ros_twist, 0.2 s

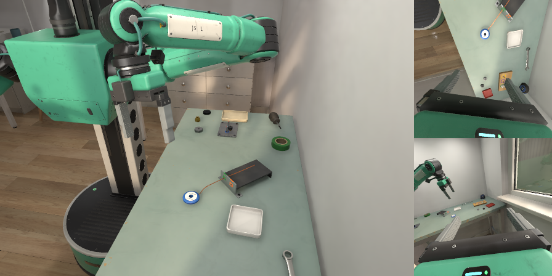R 514 -82 258, 40 92 -7, 92 -40 1, 110. L 447 421 237, 19 16 -97, 35 91 22, 107. Camera 874 627 521, -82 -16 -54, -18 98 -1

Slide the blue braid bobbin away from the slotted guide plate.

right_twist: {linear: {x: -0.002, y: 0.000, z: 0.001}, angular: {x: 0.00, y: 0.00, z: 0.00}}
right_gripper: {position: 0.110}
left_twist: {linear: {x: -0.029, y: 0.027, z: -0.229}, angular: {x: 1.07, y: 0.87, z: -1.20}}
left_gripper: {position: 0.107}
